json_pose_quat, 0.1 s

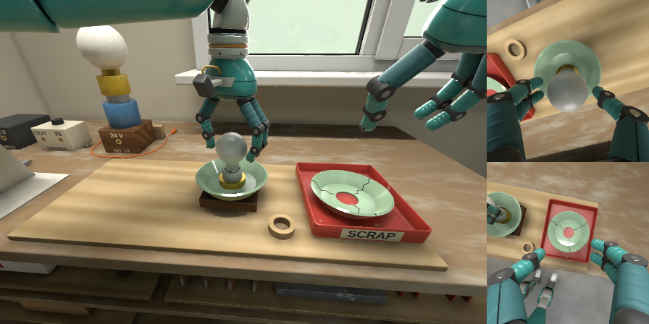R 479 -144 202, 40 8 -91, 31 -95 5, 69, tips 0 -43 145, 12 43 147, -12 42 146. L 530 94 121, 0 1 -100, 31 95 1, 75, tips 0 47 145, 12 -45 146, -12 -45 146. Base. Head 9 29. Camera 196 15 278, 86 14 -49, 16 -99 0
{"right": {"position": [0.479, -0.144, 0.202], "rotation": [0.009, -0.965, -0.159, -0.209], "gripper": 0.069, "thumb": [0.000, -0.043, 0.145], "index": [0.012, 0.043, 0.147], "middle": [-0.012, 0.042, 0.146]}, "left": {"position": [0.530, 0.094, 0.121], "rotation": [0.001, 0.158, 0.987, 0.003], "gripper": 0.075, "thumb": [0.000, 0.047, 0.145], "index": [0.012, -0.045, 0.146], "middle": [-0.012, -0.045, 0.146]}, "base": [0.000, 0.000, 0.000], "head": [0.165, 0.510]}

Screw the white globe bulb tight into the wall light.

{"right": {"thumb": [0.000, -0.044, 0.145], "middle": [-0.012, 0.043, 0.146]}, "left": {"position": [0.529, 0.094, 0.120], "rotation": [0.001, 0.053, 0.999, 0.003], "gripper": 0.076, "thumb": [0.000, 0.047, 0.146], "index": [0.012, -0.046, 0.146], "middle": [-0.012, -0.046, 0.146]}, "head": [0.167, 0.509]}
